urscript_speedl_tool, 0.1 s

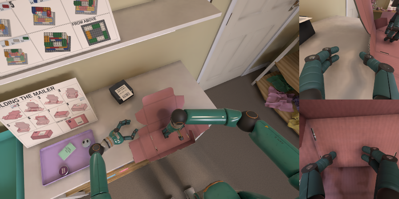R 126 872 270, 0 100 0, -92 0 -39, 62, tips 0 -41 145, 12 39 146, -12 38 146. L -117 857 299, 67 35 65, 69 0 -72, 50, tips 0 34 145, 12 -33 147, -12 -33 146. Base. Camera 891, -1 87 49, 100 1 0

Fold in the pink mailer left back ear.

speedl(in_tool([0.000, 0.000, 0.000, 0.00, 0.00, 0.00]), a=5) # right
rq_move(125) # right
set_thumb([0.000, 0.000, 0.000]) # right
set_index([0.000, 0.000, 0.000]) # right
set_middle([0.000, 0.010, 0.003]) # right
speedl(in_tool([0.000, -0.002, 0.006, 0.00, 0.00, 0.00]), a=5) # left
rq_move(154) # left
set_thumb([0.000, 0.000, 0.000]) # left
set_index([0.000, 0.000, 0.000]) # left
set_middle([0.000, 0.000, 0.000]) # left
set_base([0.000, 0.000, 0.00])
